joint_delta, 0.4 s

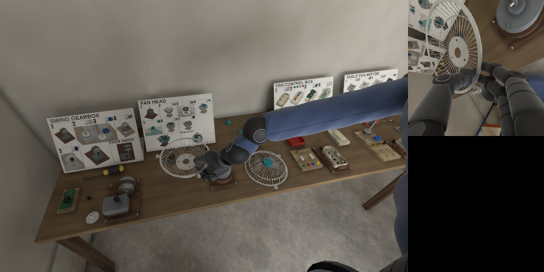R joints 84 54 -111 133 -38 -37 -75, 614 -123 198, 43 37 -82, -59 -58 -57, 0, tips 0 -4 174, 15 16 177, -15 9 177. Torso joints 891. Base. Camera 136 -27 889, 69 -16 -71, -23 -97 0

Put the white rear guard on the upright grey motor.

R546629506454514742250500t500520488i500485494m500482491 T499 B500500500
